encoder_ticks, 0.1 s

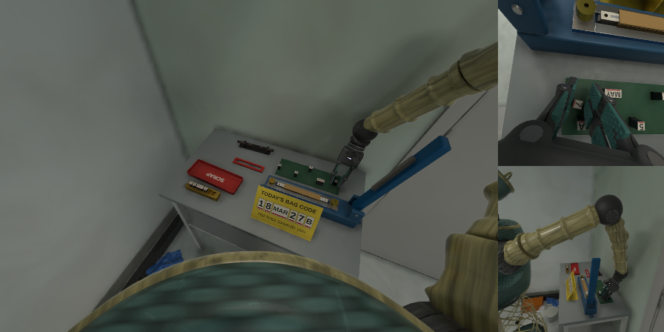R joints 127 34 2 101 -19 -48 32, 617 -402 49, -33 27 -90, 62 79 1, 24. Torso joints 686. Base. Head -2 49. Camera 128 -4 731, 65 -3 -76, -4 -100 0
3492,2438,2074,3201,1826,1498,2412,24,686,0,0,2048,2022,2609

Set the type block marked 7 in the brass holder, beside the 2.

3488,2438,2075,3201,1827,1502,2411,24,686,0,0,2048,2023,2608
